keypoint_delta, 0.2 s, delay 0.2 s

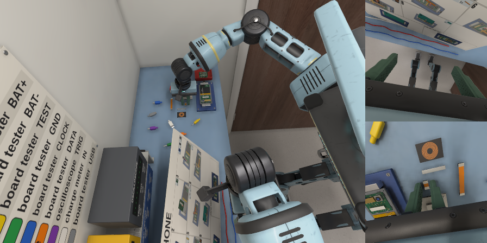R -54 778 620, 0 100 0, -100 0 0, 17. L 87 579 132, 0 100 0, -5 0 100, 110. Base. Camera 796, -7 83 55, 100 9 0

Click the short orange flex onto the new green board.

R500504500483500500517500500 B500500500
